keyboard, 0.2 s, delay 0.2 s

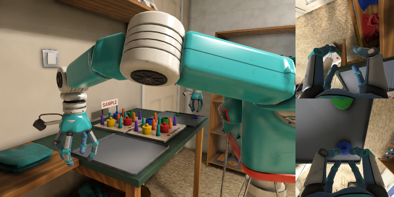R 339 301 1342, -1 100 0, 97 1 26, 32, tips 0 -23 124, 23 0 123, 0 23 123, -23 0 123. L -196 252 518, -1 100 0, -100 0 8, 60, tips 0 37 123, 37 0 123, 0 -37 123, -37 0 123. Base. Camera 363, 0 16 99, 100 -1 0

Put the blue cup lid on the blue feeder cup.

R> f5 s1
